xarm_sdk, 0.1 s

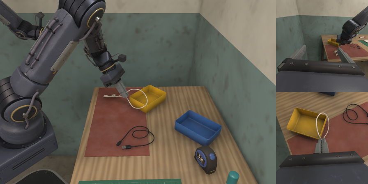R 439 -284 56, 17 -50 -85, -94 -33 0, 2. L 446 53 207, 54 -82 -19, -84 -54 -5, 110. Camera -142 -826 577, 65 53 -54, 63 -77 1
right.set_servo_cartesian([439.1, -283.6, 56.2, 179.8, -31.8, -70.4])
right.set_gripper_position(12)
left.set_servo_cartesian([445.7, 53.1, 207.5, -165.7, -78.7, -71.1])
left.set_gripper_position(850)

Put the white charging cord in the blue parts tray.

right.set_servo_cartesian([441.9, -295.2, 102.5, 180.0, -32.2, -71.9])
right.set_gripper_position(0)
left.set_servo_cartesian([445.7, 53.2, 207.1, -165.5, -78.7, -71.3])
